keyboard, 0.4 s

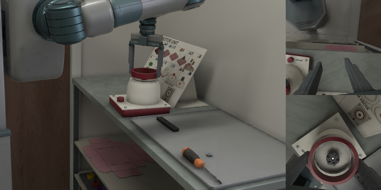R 29 390 1663, 0 100 0, 93 0 -38, 114. L -243 257 1803, 1 100 0, -60 1 80, 56. Base. Camera 554, 2 28 96, 100 -5 0

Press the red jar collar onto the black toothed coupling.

R> f10 w1 k1 x10
